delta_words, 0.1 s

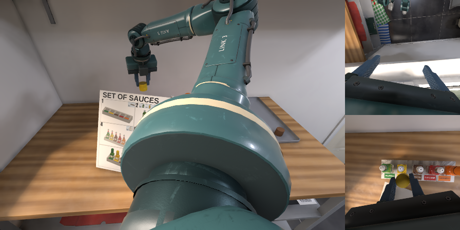R -129 293 637, -12 94 33, 95 1 31, 34. L -463 144 -165, 0 100 0, -25 0 -97, 110. Base. Head -76 36. Camera 1398, 0 59 81, 100 0 0

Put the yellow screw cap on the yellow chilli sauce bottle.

R left 13 down 31 away 2 ccw 5 close 10 L right 0 B500500500
